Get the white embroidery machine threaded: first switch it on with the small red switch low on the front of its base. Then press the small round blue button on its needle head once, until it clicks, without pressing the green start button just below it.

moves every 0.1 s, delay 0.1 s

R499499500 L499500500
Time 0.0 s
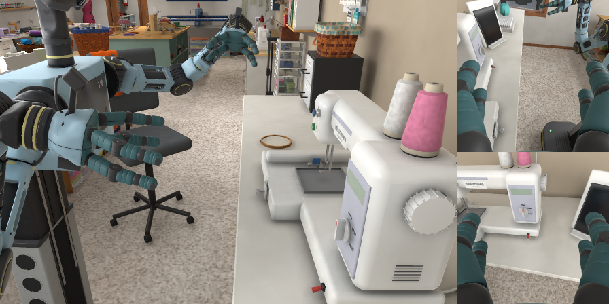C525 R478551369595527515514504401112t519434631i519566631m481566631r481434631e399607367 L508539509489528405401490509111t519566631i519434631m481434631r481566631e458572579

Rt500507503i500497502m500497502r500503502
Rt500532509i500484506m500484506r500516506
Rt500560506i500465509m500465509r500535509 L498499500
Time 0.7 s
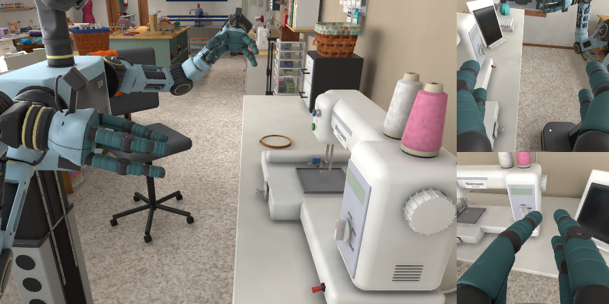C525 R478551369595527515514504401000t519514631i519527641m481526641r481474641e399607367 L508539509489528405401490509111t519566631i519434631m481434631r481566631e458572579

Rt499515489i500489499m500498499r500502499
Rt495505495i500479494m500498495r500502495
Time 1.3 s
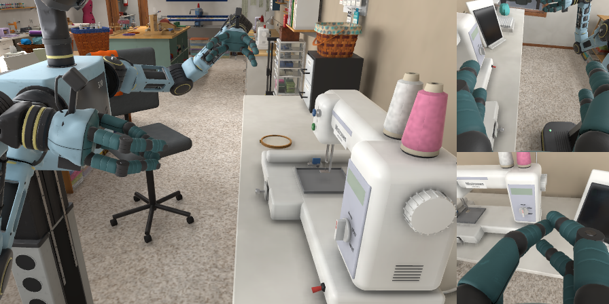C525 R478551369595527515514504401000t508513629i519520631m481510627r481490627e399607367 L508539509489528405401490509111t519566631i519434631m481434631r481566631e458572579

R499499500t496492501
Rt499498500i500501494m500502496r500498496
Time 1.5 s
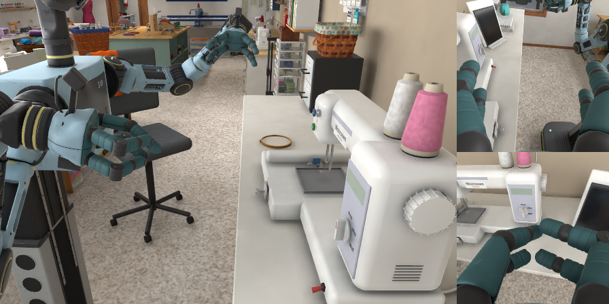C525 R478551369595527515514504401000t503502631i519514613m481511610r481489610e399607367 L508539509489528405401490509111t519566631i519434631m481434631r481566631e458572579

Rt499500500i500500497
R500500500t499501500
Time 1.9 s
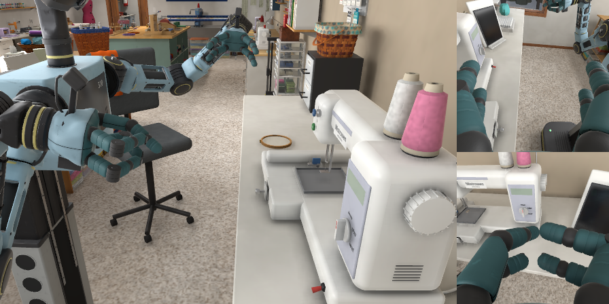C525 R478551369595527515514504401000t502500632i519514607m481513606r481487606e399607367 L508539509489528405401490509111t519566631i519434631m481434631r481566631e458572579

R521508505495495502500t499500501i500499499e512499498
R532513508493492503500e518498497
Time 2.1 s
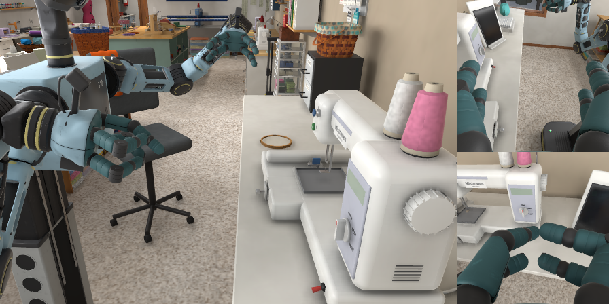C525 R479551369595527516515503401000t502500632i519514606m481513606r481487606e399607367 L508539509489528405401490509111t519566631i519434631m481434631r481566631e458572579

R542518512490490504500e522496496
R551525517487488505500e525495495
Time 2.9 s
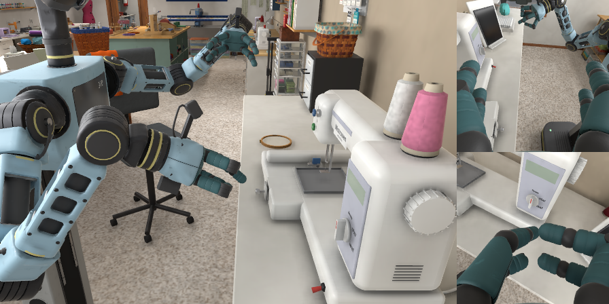C525 R512571382584548527542474413000t501500633i519513606m481513606r481487606e416603364 L508539509489528405401490509111t519566631i519434631m481434631r481566631e458572579

R541579530460481511500e526486497
R532580522459481511500e523485497
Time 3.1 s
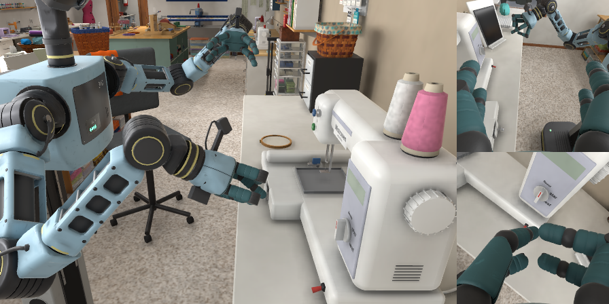C525 R521583388578558525553461424000t501500633i519513606m481513606r481487606e420600363 L508539509489528405401490509111t519566631i519434631m481434631r481566631e458572579

R523578514460481510500e520486497
R515573505462482510500e516486497
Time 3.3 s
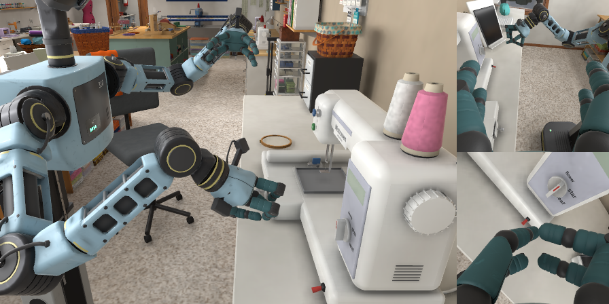C525 R527596392572567518562450440000t501500633i519513606m481513606r481487606e424598363 L508539510489528405401490509111t519566631i519434631m481434631r481566631e458572579

R508566499466484509500e513488497
R503556494470486508500e511489498
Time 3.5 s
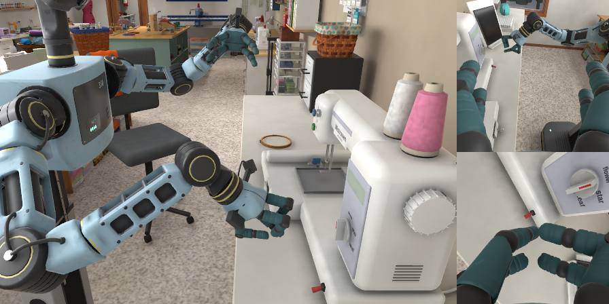C525 R530608394566574510571443458000t501500633i519513606m481513606r481487606e427596362 L508539510489528405401490509111t519566631i519434631m481434631r481566631e458572579

R500544492475488507500e509491498
R499531492482491505500e507494499
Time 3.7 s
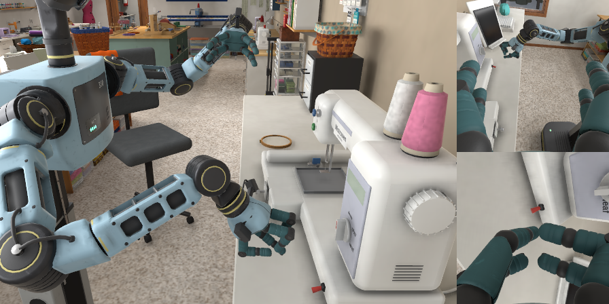C525 R531618393562578502576440475000t501500633i519513606m481513606r481487606e429594362 L508539510489528405401490509111t519566631i519434631m481434631r481566631e458572579

R499519494489494504500e505496500
R499509497494497502500
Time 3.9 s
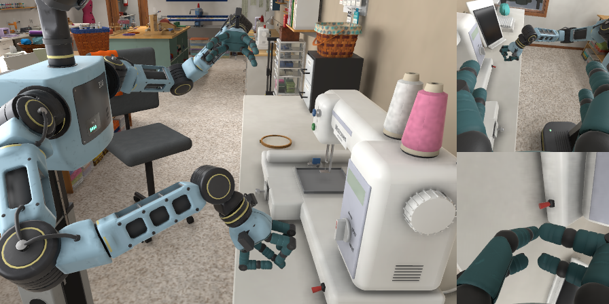C525 R531624391560580496579440486000t501500633i519513606m481513606r481487606e430593361 L508539510489528405401490509111t519566631i519434631m481434631r481566631e458572579

hold
R498501500
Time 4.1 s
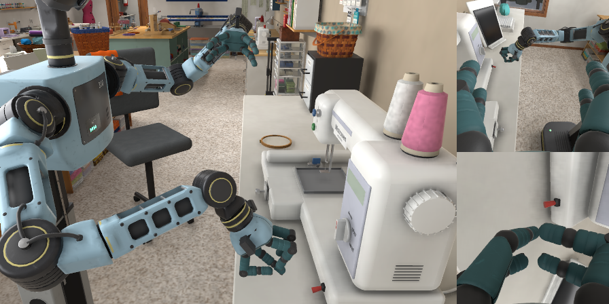C525 R531626391558581494580441491000t501500633i519513606m481513606r481487606e430592361 L508539510489528405401490509111t519566631i519434631m481434631r481566631e458572579

hold
hold
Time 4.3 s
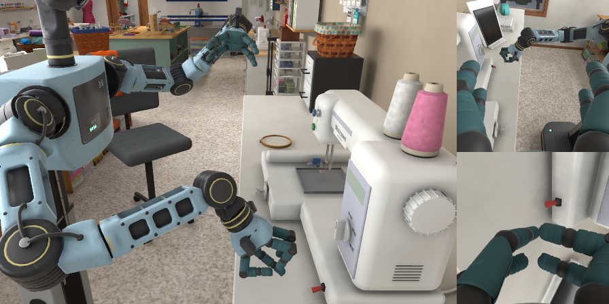C525 R531626391558581494581441491000t501500633i519513606m481513606r481487606e430592361 L508539510489528405401490509111t519566631i519434631m481434631r481566631e458572579

hold
hold
R498499500
hold
hold
R498499500
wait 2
R504508500
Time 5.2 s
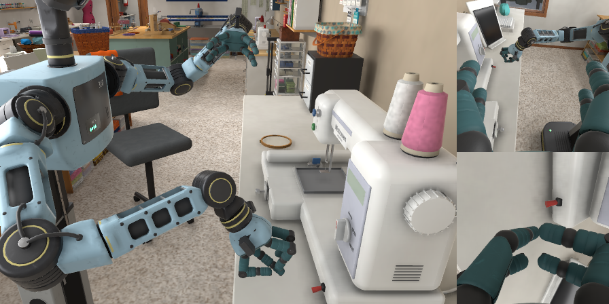C525 R531626391558581494581441491000t501500633i519513606m481513606r481487606e430592361 L508539510489528405401490509111t519566631i519434631m481434631r481566631e458572579

R510517500
R518528500
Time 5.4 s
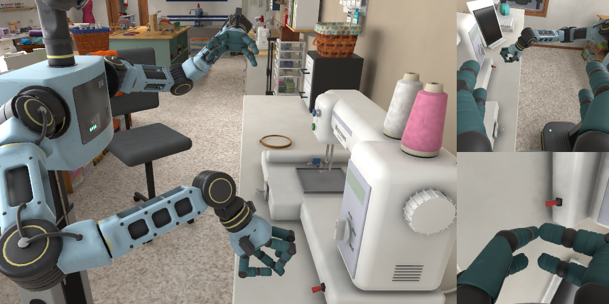C525 R531627391558581494581441491000t501500633i519513606m481513606r481487606e430592361 L508539510489528405401490509111t519566631i519434631m481434631r481566631e458572579

R524535500
R527535501
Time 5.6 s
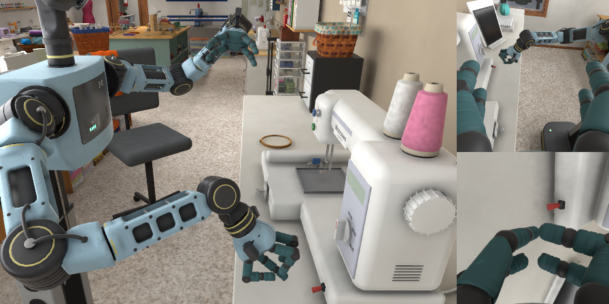C525 R534631391558581494581441491000t501500633i519513606m481513606r481487606e432594363 L508539510489528405401490509111t519566631i519434631m481434631r481566631e458572579

R528530501
R523521501
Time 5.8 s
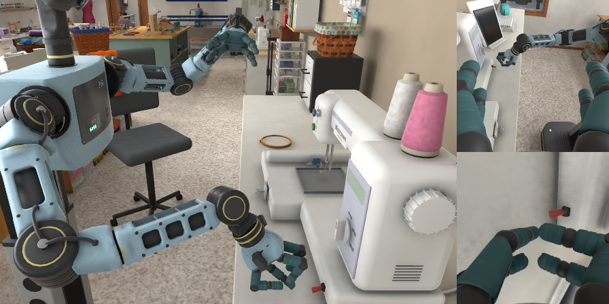C525 R538637391558581494581442491000t501500633i519513606m481513606r481487606e434596366 L508539510489528405401490509111t519566631i519434631m481434631r481566631e458572579

R519512500
R514506500
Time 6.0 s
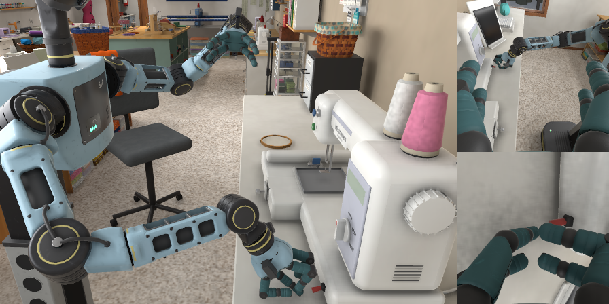C525 R542641391558581494581442491000t501500633i519513606m481513606r481487606e437597369 L508539510489528405401490509111t519566631i519434631m481434631r481566631e458572579

R512502500
R509501500e510496505
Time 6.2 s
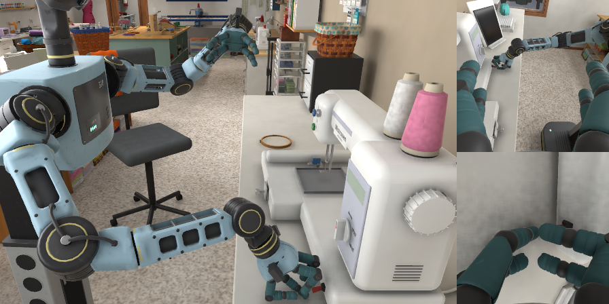C525 R545642391558581494581442491000t501500633i519513606m481513606r481487606e439597371 L508539510489528405401490509111t519566631i519434631m481434631r481566631e458572580

R508499500t500499500e509494502
R505496500t500498500
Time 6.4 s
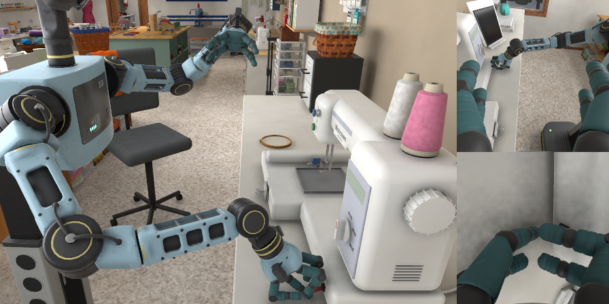C525 R547642391558581494581442491000t501501633i519513606m481513606r481487606e441597372 L508539510489528405401490509111t519566631i519434631m481434631r481566631e458572580

R502493499
R500491499t500500499
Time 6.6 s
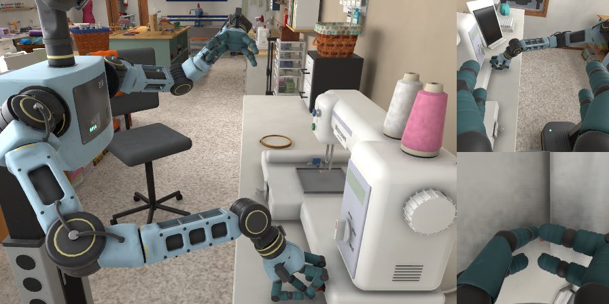C525 R548642391558581494581441491000t501499633i519513606m481513606r481487606e442596372 L508539510489528405401490509111t519566631i519434631m481434631r481566631e458572579

R499489500t500503499
R498489500t500503499
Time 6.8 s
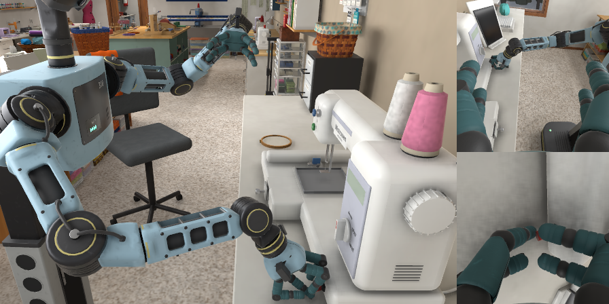C525 R548641391558581494581441491000t501496633i519513606m481513606r481487606e442595372 L508539510489528405401490509111t519566631i519434631m481434631r481566631e458572579

R497489500
R497491500t500505498
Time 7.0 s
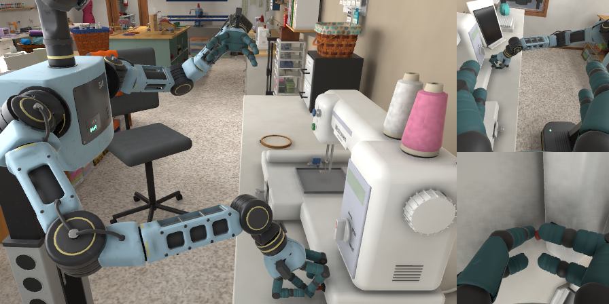C525 R548640391558581494581442491001t501496634i519513606m481513606r481487606e442595371 L508539510488528405401490509111t519566631i519434631m481434631r481566631e458572579

R497494500t500505498
Rt500503499
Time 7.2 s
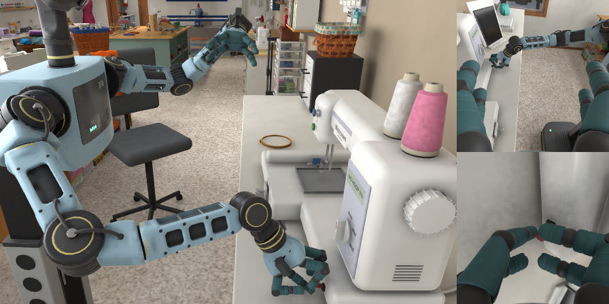C525 R548638391558581494580441491000t501499633i519513606m481513606r481487606e442594371 L508539510489528405401490509111t519566631i519434631m481434631r481566631e458572579

Rt500503499
hold
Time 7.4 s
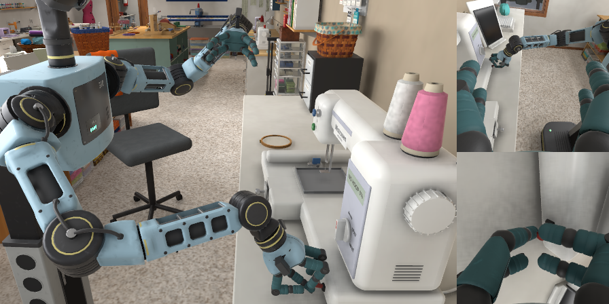C525 R548638391558581494581441491000t501499633i519513606m481513606r481487606e442594371 L508539510489528405401490509111t519566631i519434631m481434631r481566631e458572579

Rt500504499
hold
hold
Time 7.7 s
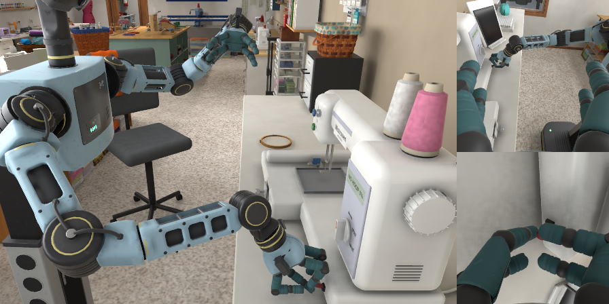C525 R547638391558581494581441491000t501499633i519513606m481513606r481487606e442594371 L508539510489528405401490509111t519566631i519434631m481434631r481566631e458572579

R490495501t500504498
R481491504
R470481512500499498500t499504498
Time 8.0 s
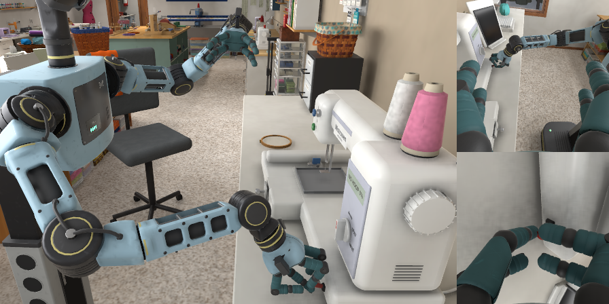C525 R547638391558581494581441491000t502499633i519513606m481513606r481487606e441594370 L508539510489528405401490509111t519566631i519434631m481434631r481566631e458572579

R463472521501498497500
R464463530501496496500t500499500
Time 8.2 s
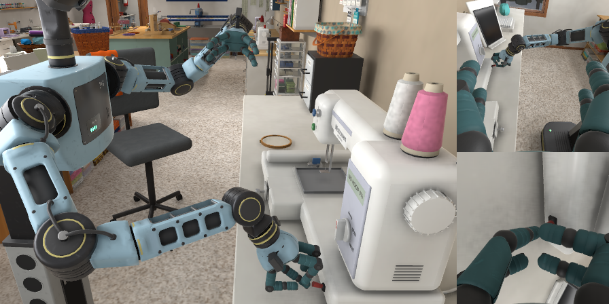C525 R543635392559581494580441492000t501502632i519513606m481513606r481487606e439594368 L508539510488528405401490509111t519566631i519434631m481434631r481566631e458572579

R468457538501494495500t500498501
R475454544501492494500
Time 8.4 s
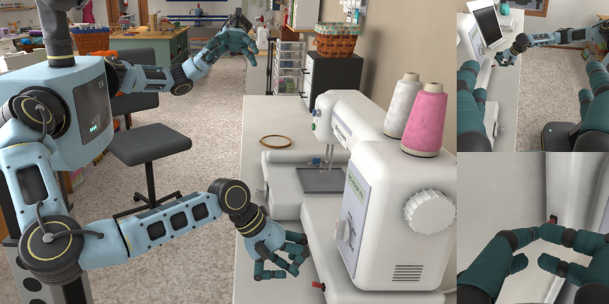C525 R537630396561579495579439492000t501503631i519513606m481513606r481487606e435593364 L508539510488528405401490509111t519566631i519434631m481434631r481566631e458573579

R481452548501491493500t500498501e504499502
R487452550502491492500
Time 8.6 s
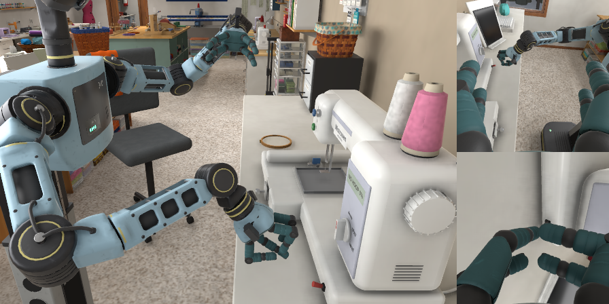C525 R533623402564577497577436495000t501501632i519513606m481513606r481487606e434591363 L508539510488528405401490509111t519566631i519434631m481434631r481566631e458572579

R491452552502491492500
R495452553502491492500
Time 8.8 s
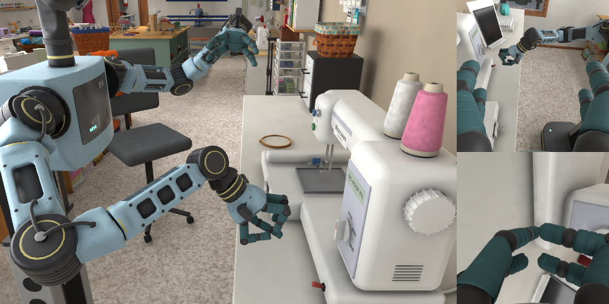C525 R531615410567574501574433499000t501500632i519513606m481513606r481487606e435591363 L508539510488528405401490509111t519566631i519434631m481434631r481566631e458572579

R498453554501491492500
R501454554501491492500
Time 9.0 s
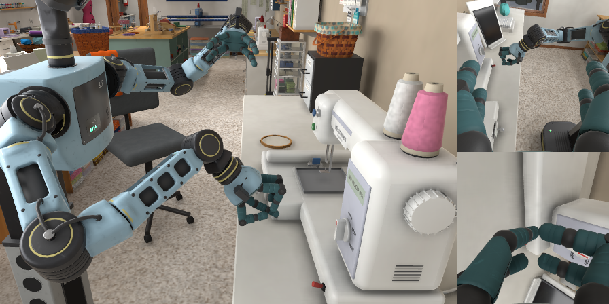C525 R530607419570571505571430501000t501500633i519513606m481513606r481487606e438591366 L508539510488528405401490509111t519566631i519434631m481434631r481566631e458572579

R504455555501491492500
R507456555501491491500e533496532
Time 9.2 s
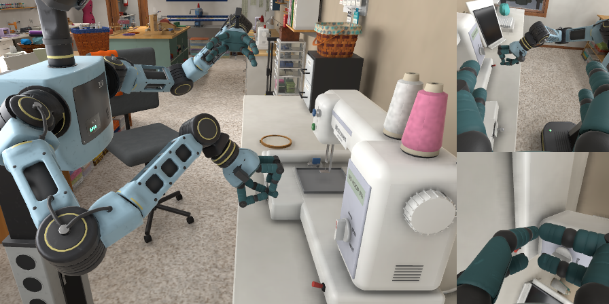C525 R531600427573568509568427504000t501500633i519513606m481513606r481487606e443591369 L508539510488528405401490509111t519566631i519434631m481434631r481566631e458572579

R509457556502491491500e533495535
R511459557502491491500e532493537
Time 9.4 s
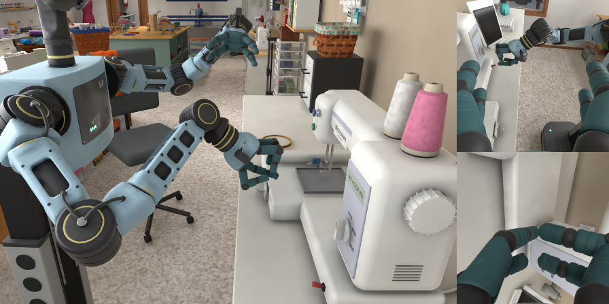C525 R532593436575565512565424507000t501500633i519513606m481513606r481487606e449590374 L508539510489528405401490509111t519566631i519434631m481434631r481566631e458572579

R512460557502491491500e531489538
R514462558501491491500e529487538
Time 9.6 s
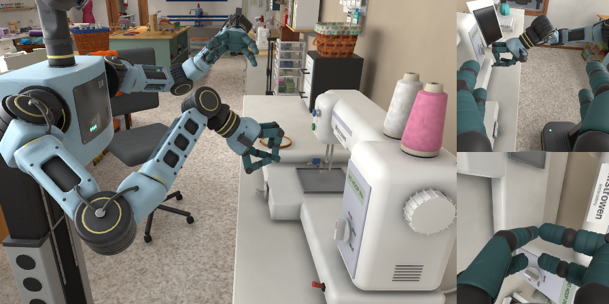C525 R534587445577561517561421509000t501500633i519513606m481513606r481487606e454589380 L508539510489528405401490509111t519566631i519434631m481434631r481566631e458572579

R516464559501490491500e528479536
R518467559501490491500e526475535
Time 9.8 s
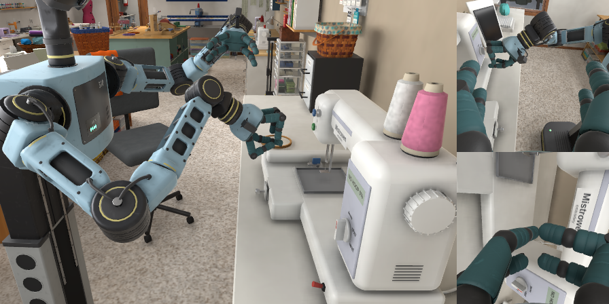C525 R536581454579558521556418512000t501500633i519513606m481513606r481487606e459587386 L508539510489528405401490509111t519566631i519434631m481434631r481566631e458572579

R519470559502491491500
R519475558502492492500e520474535
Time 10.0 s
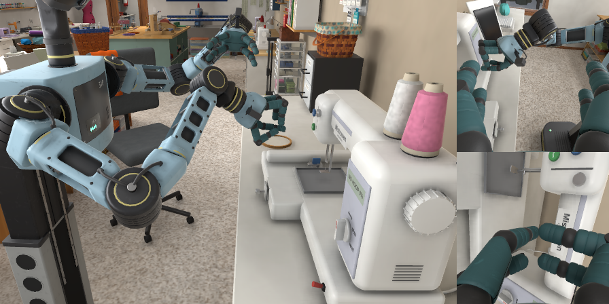C525 R539575464580554525552416514000t501500633i519513606m481513606r481487606e463583392 L508539510489528405401490509111t519566631i519434631m481434631r481566631e458572579

R519480555502493493500e517473533
R516486545
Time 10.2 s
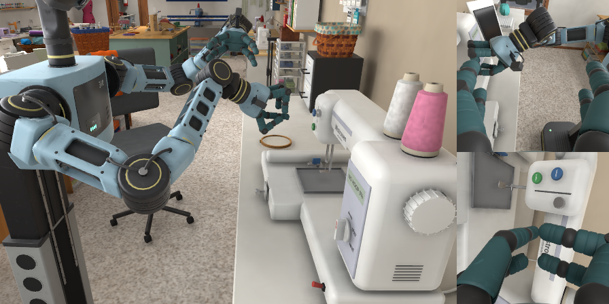C525 R543571474581550529548414516000t501500633i519513606m481513606r481487606e467579398 L508539510489528405401490509111t519566631i519434631m481434631r481566631e458572579

R512492533
R506496520
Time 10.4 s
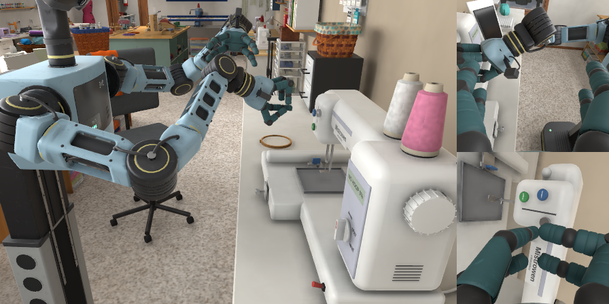C525 R546568482582548532545412517000t501500633i519513606m481513606r481487606e469575403 L508539510489528405401490509111t519566631i519434631m481434631r481566631e458572579

hold
R500499502
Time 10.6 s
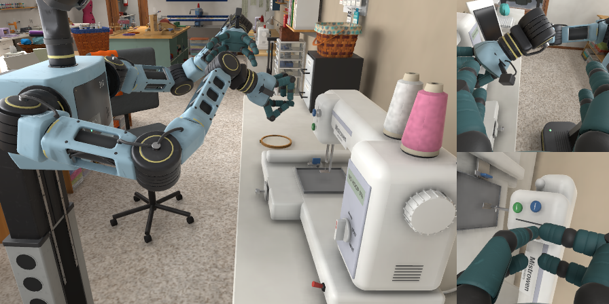C525 R547567487582547532544412517000t501500633i519513606m481513606r481487606e470573406 L508539510489528405401490509111t519566631i519434631m481434631r481566631e458572579

hold
hold
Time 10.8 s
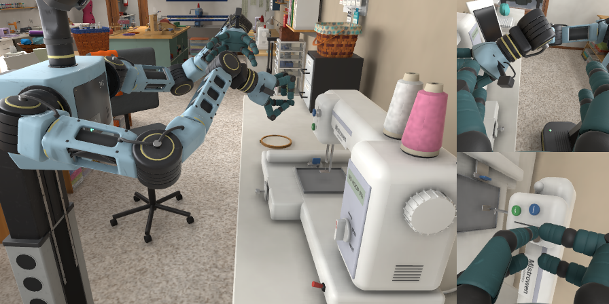C525 R548567487582547533544412517000t501500633i519513606m481513606r481487606e470573407 L508539510489528405401490509111t519566631i519434631m481434631r481566631e458572579

hold
hold
hold
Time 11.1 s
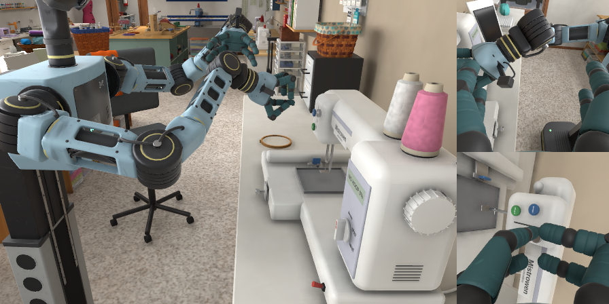C525 R548567487582547533544412517000t501500633i519513606m481513606r481487606e470573407 L508539510489528405401490509111t519566631i519434631m481434631r481566631e458572579

hold
R498500497
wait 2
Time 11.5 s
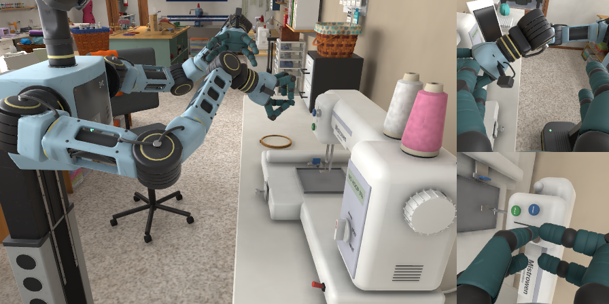C525 R548567487582547533544412517000t501500633i519513606m481513606r481487606e470573407 L508539510489528405401490509111t519566631i519434631m481434631r481566631e458572579

R499499499
R499499499
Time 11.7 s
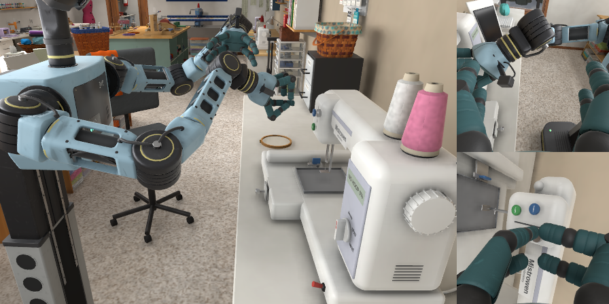C525 R548567487582547533544412517000t501500633i519513606m481513606r481487606e470573407 L508539510489528405401490509111t519566631i519434631m481434631r481566631e458572579

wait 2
R502506504e501496502
R507513509e502494506
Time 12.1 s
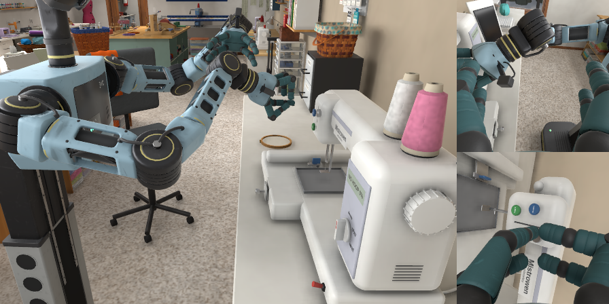C525 R548567487582547533544412517000t501500633i519513606m481513606r481487606e470573407 L508539510489528405401490509111t519566631i519434631m481434631r481566631e458572579

R517521514e502495513
R525524517e502497521
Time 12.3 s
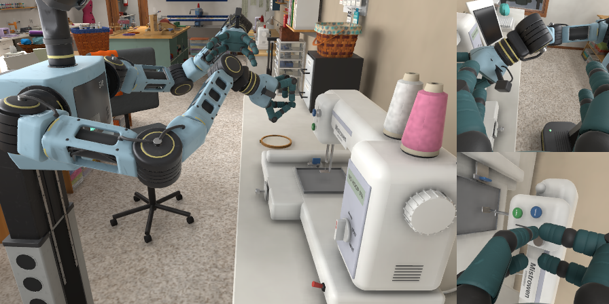C525 R549570489582547533544412517000t501500633i519513606m481513606r481487606e470572407 L508539510489528405401490509111t519566631i519434631m481434631r481566631e458572579

R530521514
R529514509
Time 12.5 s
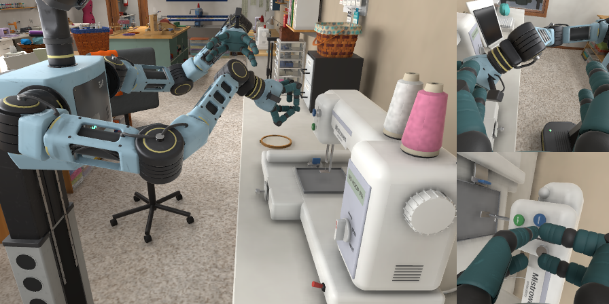C525 R554574492582547533544412517000t501500633i519513606m481513606r481487606e471571410 L508539510489528405401490509111t519566631i519434631m481434631r481566631e458572580

R523507503e502490514
R516502500e502487508
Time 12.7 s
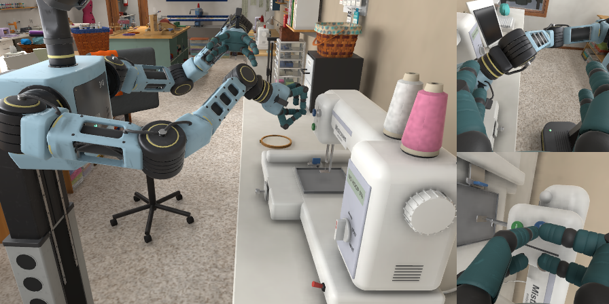C525 R559576494582547533544412517000t501500633i519513606m481513606r481487606e471571414 L508539510489528405401490509111t519566631i519434631m481434631r481566631e458572579

R511499498
R508499498 L498499498
